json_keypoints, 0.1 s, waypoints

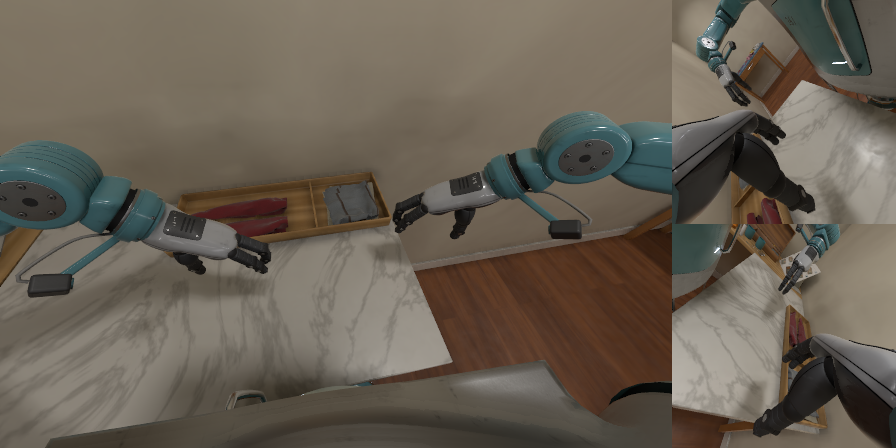R 369 -214 1013, 9 0 -100, 30 95 3, 90, tips 15 -5 124, 22 99 126, 4 99 126. L 336 145 1013, 9 1 -100, 5 100 1, 90, tips 15 6 125, 21 -100 126, 4 -99 126. Base. Camera 141 -9 1358, 60 -8 -79, -13 -99 0
{"right": {"points": [358.3, -214.6, 1132.3, 352.7, -266.4, 1011.1, 385.6, -161.7, 1014.5], "thumb": [14.5, -5.5, 124.5], "index": [21.6, 99.1, 125.5], "middle": [3.8, 99.4, 125.6]}, "left": {"points": [324.9, 143.9, 1132.5, 338.3, 199.4, 1013.5, 333.1, 89.7, 1012.4], "thumb": [14.7, 5.7, 124.5], "index": [21.4, -99.5, 125.6], "middle": [4.0, -98.8, 125.5]}, "base": [0.0, 0.0, 0.000]}

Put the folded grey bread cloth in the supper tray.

{"done": true}
